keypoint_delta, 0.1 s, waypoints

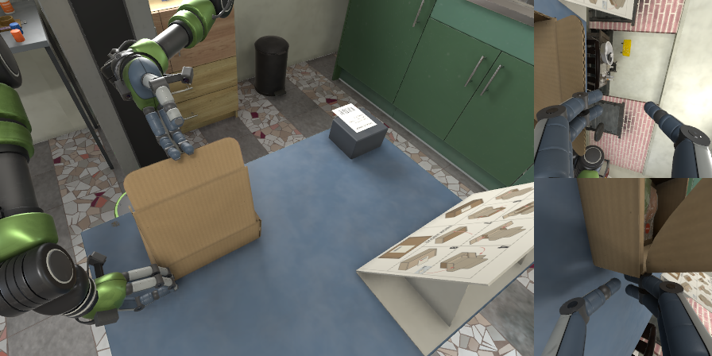R -176 593 218, 69 61 39, 51 -79 34, 4, tips 0 -11 145, 12 10 146, -12 10 146. L -123 310 341, 56 21 -80, 12 -98 -17, 57, tips 0 38 146, 12 -36 147, -12 -35 147. Base. Camera 640, 2 77 64, 100 -3 0

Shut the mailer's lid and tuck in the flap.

R500500500498505497503498500t500499500i500501500m500500500 L501506497502486499499511503t500500500i500487500m500485500 B500500500
